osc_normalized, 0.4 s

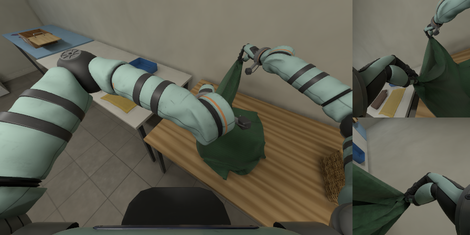R 703 -323 369, 64 2 -77, 73 27 62, 0, tips 9 32 104, 18 37 104, 4 43 106. L 386 -107 369, 40 -21 -89, -91 2 -41, 0, tips 11 -33 105, 18 -41 105, 4 -41 105. Base. Head 0 48. Camera 99 -3 647, 63 0 -78, 0 -100 0

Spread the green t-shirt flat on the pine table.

[0.138, 0.203, -0.278, -0.010, 0.063, -0.009, 1.00, 0.000, 0.000, 0.000, 0.000, 0.000, 0.000, 0.000, 0.000, 0.000, 0.139, 0.204, -0.276, 0.024, 0.090, -0.016, 1.00, 0.000, 0.000, 0.000, 0.000, 0.000, 0.000, 0.000, 0.000, 0.000, 0.000, 0.000, 0.000, 0.000, 0.000]
